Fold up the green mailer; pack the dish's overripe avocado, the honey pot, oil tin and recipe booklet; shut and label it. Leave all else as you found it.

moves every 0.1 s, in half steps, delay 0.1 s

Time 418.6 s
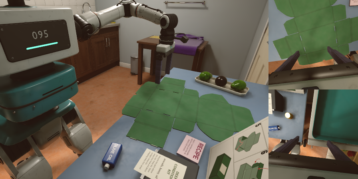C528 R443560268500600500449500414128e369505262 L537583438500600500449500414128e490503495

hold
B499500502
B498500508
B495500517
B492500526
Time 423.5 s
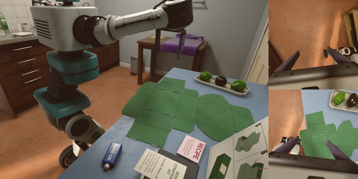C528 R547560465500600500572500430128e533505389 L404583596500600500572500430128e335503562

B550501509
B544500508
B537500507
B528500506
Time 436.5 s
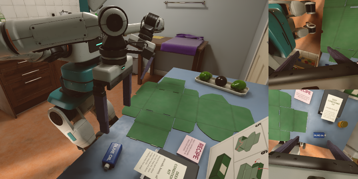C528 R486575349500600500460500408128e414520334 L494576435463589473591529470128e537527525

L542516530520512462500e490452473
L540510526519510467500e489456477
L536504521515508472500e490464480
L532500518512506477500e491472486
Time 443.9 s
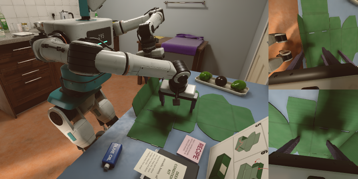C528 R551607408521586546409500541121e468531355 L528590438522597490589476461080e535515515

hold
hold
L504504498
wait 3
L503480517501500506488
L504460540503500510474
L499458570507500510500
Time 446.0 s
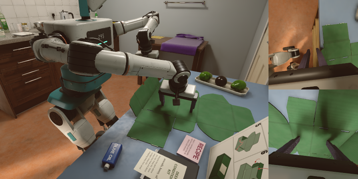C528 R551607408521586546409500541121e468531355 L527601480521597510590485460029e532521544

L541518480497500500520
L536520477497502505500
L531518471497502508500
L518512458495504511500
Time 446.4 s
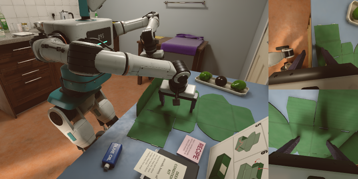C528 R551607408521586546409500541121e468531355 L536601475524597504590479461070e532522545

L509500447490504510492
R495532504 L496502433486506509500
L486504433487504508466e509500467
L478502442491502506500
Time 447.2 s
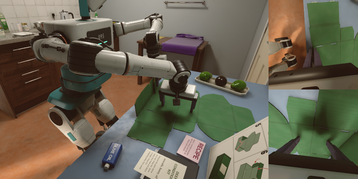C528 R551607408521586546409500541121e468531355 L532603454515599495590484460007e536523530

L485492477
L490492480
L494492484496506499518
hold
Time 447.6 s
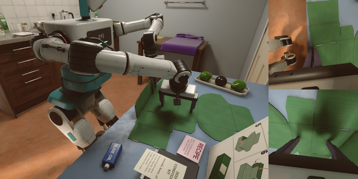C528 R551607407520587546408500540121e468531355 L529603453516599495592484463006e536523527

hold
hold
R498530506500502500500
L504502501500504500497
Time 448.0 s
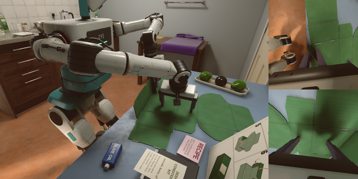C528 R551607407520587546408500540121e468531355 L528602451516599494591483461024e536523527

hold
hold
hold
hold
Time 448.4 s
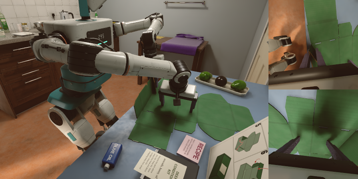C528 R551607407520586546408500540121e468531355 L529602451516598493590483460022e536523527

L506502502499500502516
L518498513
L530492524500500503524
L530488534502500504500
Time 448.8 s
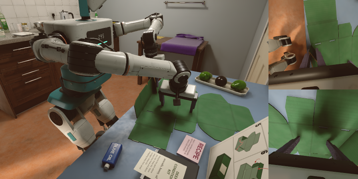C528 R551607408520586546408500540121e468531355 L530601452516598493590483460025e536523529

L522486541503500507500
L513488544504500508500
L505490541504500508500
L502496524504500505500
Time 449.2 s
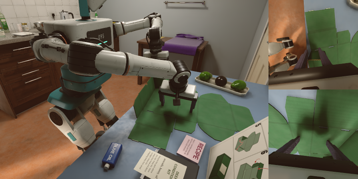C528 R551607408520586546408500540121e468531355 L534598460512599494591487460046e534523538

hold
L503502500
hold
hold
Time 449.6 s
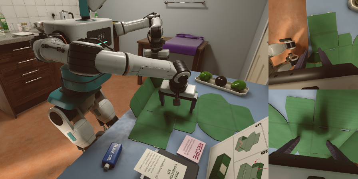C528 R551607408520586546408500540121e468531355 L534597463510599496591489460046e534523541

L521498495502518501504
L540494489502540501510e500494497
L557490486502556501500
L568486485502568501516
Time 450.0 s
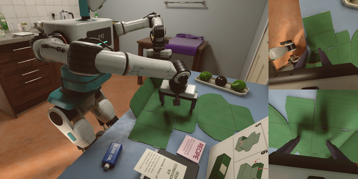C528 R551607408520586546408500540121e468531355 L538596463509600495584490447046e534523540

L570486484503572502500
L572486483503574500506
L573486484503574500500
L573486484503574500506
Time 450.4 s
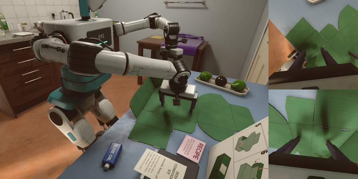C528 R551607408520586546408500540121e468531355 L553593459504600494547492412068e535524537

L572486485502574501500
L573488484503574500506
L574502479503572500500
L571524473503566500500
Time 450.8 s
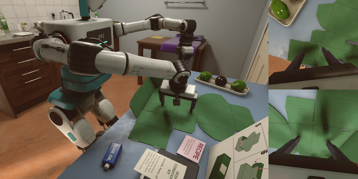C528 R551607408520586546408500540121e468531355 L568589456500600494494494400080e537526528

L555564468501542498500
L533596465
L516588474
L506560485498500499500
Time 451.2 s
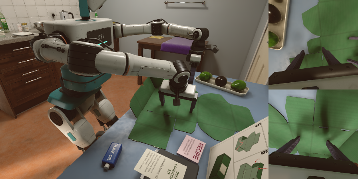C528 R551607408520586546408500540121e468531355 L579601449497600495463495407080e538533513

L498530482
L493512475
L494506478500500500500
L494504484
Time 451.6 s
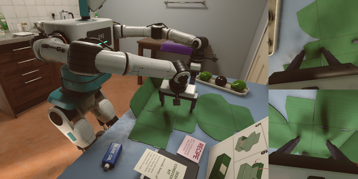C528 R551607408520586546408500540121e468531355 L579608446498600496463496407081e537536510

L494496484
L494486484
L493474483
L491470479
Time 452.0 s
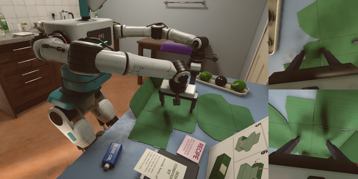C528 R551607408520586546409500540121e468531355 L579607446499600497463497407081e537536509

L490468473
L490468473
L495478487e499482502
L503496507
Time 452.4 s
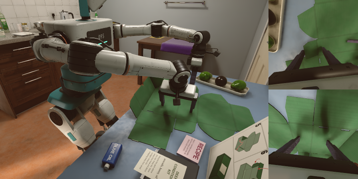C528 R551607408520586546409500540121e468531355 L579600444499600497463497407081e537532508

L509524521
L512546524
L508550513
L503542500
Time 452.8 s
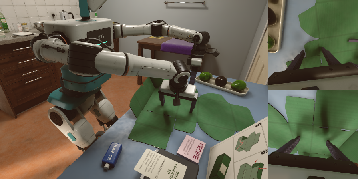C528 R551607408520586546409500540121e467531355 L580603447498600495462495407080e537533511

L501526496
hold
hold
L498506489
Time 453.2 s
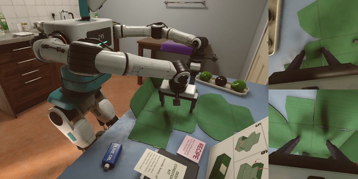C528 R551607408520586546409500540121e468531355 L580608447498600495463495407080e538536511

L495502479
L495490479
L498476486493500503500
L496464485489502505500
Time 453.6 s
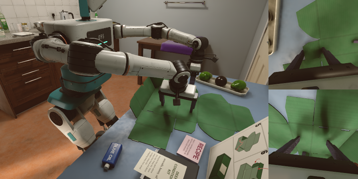C528 R551607408520586546409500540121e468531355 L579607446498600496463496407081e537535509

L496460482487502505500
L495458477483500507500
L493456473479500509500
L490462466477500508500
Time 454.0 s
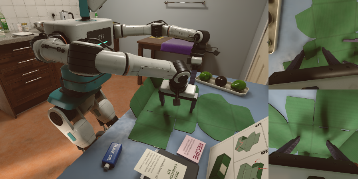C528 R551607408520586546409500540121e468531355 L578599443495599487463486408080e538533512

L488472462477500508500
L486486458479500509500
L484498457483502507500
L485506460488502506500
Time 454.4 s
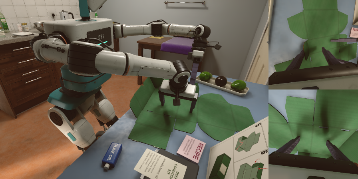C528 R551607408520586546409500540121e468531355 L575592435489595471465469412080e538533514

L486508461491500506500
L488512462
L488518465
L488526469500500500500
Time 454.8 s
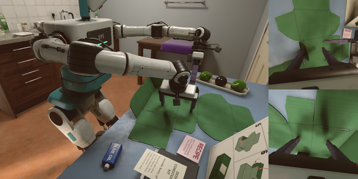C528 R551607408520586546409500540121e468531355 L571593427486592465465462414080e538536511

L490530473501500498500
L494532478
L497530483
L500524490
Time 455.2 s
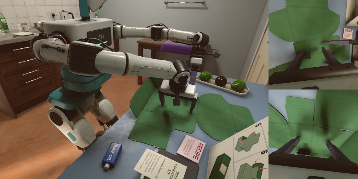C528 R551607408520586546409500540121e468531355 L569598421487593466465463414080e537538507

L502518494
L502512497
L503504500502500501500
L504490505506500499500
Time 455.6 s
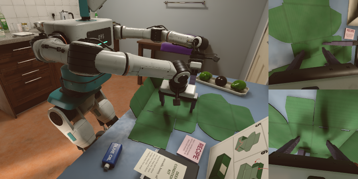C528 R551607408520586546409500540121e468531355 L568602419486593466465463414080e537540505

L508476513508500496500
L514468525511500495500
L519470536512500497500
L519480538512500497500
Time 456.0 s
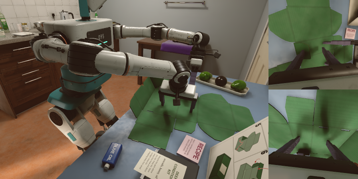C528 R551607408520586546409500540121e468531355 L570597422489595471464469412080e537536505

L518492537511500495500
L511500523
L504502508
hold
